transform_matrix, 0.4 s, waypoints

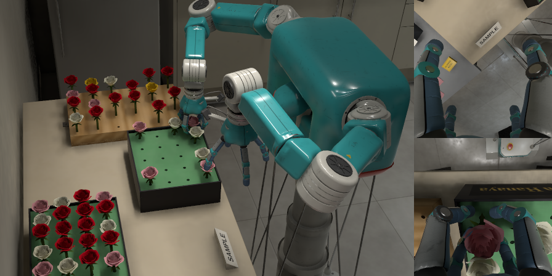R 330 -256 53, 0 0 -100, 74 67 0, 33, tips 0 -24 123, 21 0 123, 0 22 123, -24 0 123. L 349 227 305, 0 0 -100, 0 -100 0, 126, tips 0 73 123, 73 0 123, 0 -73 123, -73 0 123. Base. Camera 752 1315 1259, -23 -76 -61, -96 26 3
right matrix: -0.670 0.743 0.005 0.330 0.743 0.670 0.002 -0.256 -0.002 0.005 -1.000 0.053; gripper: 0.033; thumb: 0.000 -0.024 0.123; index: 0.021 0.000 0.123; middle: 0.000 0.022 0.123; ring: -0.024 0.000 0.123
left matrix: 1.000 0.000 -0.002 0.349 0.000 -1.000 0.000 0.227 -0.002 0.000 -1.000 0.305; gripper: 0.126; thumb: 0.000 0.073 0.123; index: 0.073 0.000 0.123; middle: 0.000 -0.073 0.123; ring: -0.073 0.000 0.123
base: 0.000 0.000 0.000

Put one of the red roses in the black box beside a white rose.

right matrix: -0.670 0.743 0.004 0.335 0.743 0.670 0.001 -0.263 -0.002 0.004 -1.000 0.120; gripper: 0.054; thumb: 0.000 -0.034 0.123; index: 0.033 0.000 0.123; middle: 0.000 0.034 0.123; ring: -0.034 0.000 0.123
left matrix: 1.000 0.000 -0.001 0.349 0.000 -1.000 0.000 0.227 -0.001 0.000 -1.000 0.305
